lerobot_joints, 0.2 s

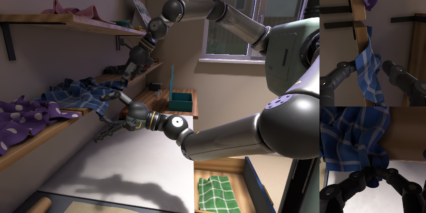R joints 120 -5 -118 68 -58 7 -111, 722 78 1127, 57 9 -82, 15 -99 0, 0, tips 0 -8 144, 23 77 145, 0 9 147, -23 87 141. L joints 65 53 -108 101 68 -34 -135, 714 285 1078, 98 2 21, -21 -14 97, 28, tips 0 23 145, 23 -103 129, 0 -22 146, -23 -103 129. Torso joints 745. Base. Camera 445 797 1268, 16 -93 -32, -98 -18 2
{"right_j1.pos": 120.3, "right_j2.pos": -5.1, "right_j3.pos": -118.1, "right_j4.pos": 67.6, "right_j5.pos": -57.7, "right_j6.pos": 7.2, "right_j7.pos": -111.5, "right_grip.pos": 0, "right_thumb_x.pos": 0.0, "right_thumb_y.pos": -8.5, "right_thumb_z.pos": 143.8, "right_index_x.pos": 23.0, "right_index_y.pos": 77.3, "right_index_z.pos": 144.9, "right_middle_x.pos": 0.0, "right_middle_y.pos": 8.8, "right_middle_z.pos": 146.6, "right_ring_x.pos": -23.0, "right_ring_y.pos": 86.8, "right_ring_z.pos": 141.5, "left_j1.pos": 65.0, "left_j2.pos": 52.5, "left_j3.pos": -107.6, "left_j4.pos": 100.7, "left_j5.pos": 68.3, "left_j6.pos": -34.4, "left_j7.pos": -134.9, "left_grip.pos": 22, "left_thumb_x.pos": 0.0, "left_thumb_y.pos": 22.9, "left_thumb_z.pos": 144.8, "left_index_x.pos": 23.0, "left_index_y.pos": -103.0, "left_index_z.pos": 128.8, "left_middle_x.pos": 0.0, "left_middle_y.pos": -22.3, "left_middle_z.pos": 146.3, "left_ring_x.pos": -23.0, "left_ring_y.pos": -103.0, "left_ring_z.pos": 128.7, "t1.pos": 744.7, "forward.pos": 0.0, "left.pos": 0.0, "turn_left.pos": 0.0}

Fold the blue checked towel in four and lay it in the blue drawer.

{"right_j1.pos": 120.3, "right_j2.pos": -5.1, "right_j3.pos": -118.1, "right_j4.pos": 67.6, "right_j5.pos": -57.7, "right_j6.pos": 7.2, "right_j7.pos": -111.5, "right_grip.pos": 0, "right_thumb_x.pos": 0.0, "right_thumb_y.pos": 5.7, "right_thumb_z.pos": 136.7, "right_index_x.pos": 23.0, "right_index_y.pos": 77.4, "right_index_z.pos": 144.8, "right_middle_x.pos": 0.0, "right_middle_y.pos": -15.2, "right_middle_z.pos": 133.4, "right_ring_x.pos": -23.0, "right_ring_y.pos": 89.0, "right_ring_z.pos": 140.0, "left_j1.pos": 64.8, "left_j2.pos": 52.2, "left_j3.pos": -107.5, "left_j4.pos": 100.2, "left_j5.pos": 68.2, "left_j6.pos": -34.3, "left_j7.pos": -134.6, "left_grip.pos": 15, "left_thumb_x.pos": 0.0, "left_thumb_y.pos": 17.9, "left_thumb_z.pos": 144.8, "left_index_x.pos": 23.0, "left_index_y.pos": -102.1, "left_index_z.pos": 129.3, "left_middle_x.pos": 0.0, "left_middle_y.pos": -18.3, "left_middle_z.pos": 146.3, "left_ring_x.pos": -23.0, "left_ring_y.pos": -102.2, "left_ring_z.pos": 129.5, "t1.pos": 744.7, "forward.pos": 0.0, "left.pos": 0.0, "turn_left.pos": 0.0}
